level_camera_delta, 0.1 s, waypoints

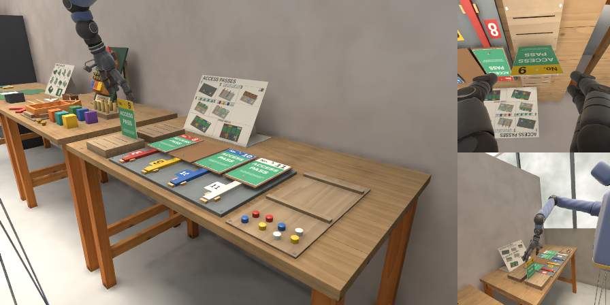R -452 216 1322, 26 92 28, -66 -4 75, 141, tips 0 -82 176, 15 81 178, -15 81 178. Base. Camera 444, 0 35 94, 100 1 0

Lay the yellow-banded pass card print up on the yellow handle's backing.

R497501502500500500501t500500500i500501499m500499500 B500500501
